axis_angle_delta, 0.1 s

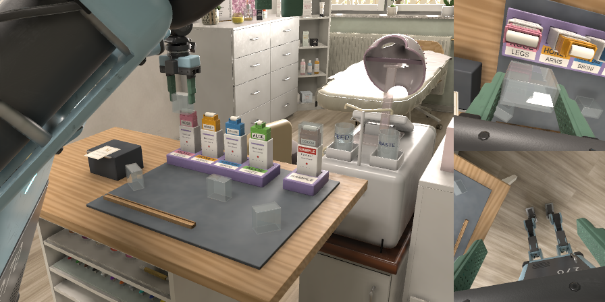R 431 32 506, 0 0 -100, 0 -100 0, 110. L 355 746 217, 1 -1 -100, 72 -69 1, 58. Base. Camera 288 -479 534, 14 92 -37, 99 -17 -4

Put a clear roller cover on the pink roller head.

right position: 0.0 0.0 0.0
left position: 1.2 3.0 1.4; rotation: 0.70 0.41 0.58 0.9; gripper: 5.6
base: 0.0 0.0 0.0
